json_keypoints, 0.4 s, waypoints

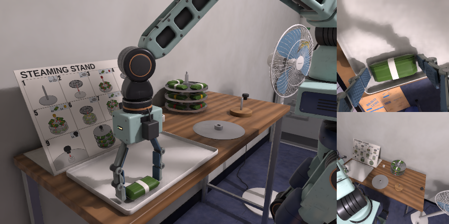R 361 511 28, 0 0 -100, -18 -98 0, 99. Base. Camera 11 917 379, 53 -79 -31, -83 -56 1
{"arm": {"points": [361.6, 510.8, 148.0, 371.9, 569.4, 28.1, 350.5, 452.4, 28.0]}, "base": [0.0, 0.0, 0.000]}

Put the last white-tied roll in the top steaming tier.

{"arm": {"points": [360.6, 510.9, 145.4, 371.1, 569.0, 25.2, 350.8, 451.8, 25.6]}, "base": [0.3, 0.5, 0.000]}
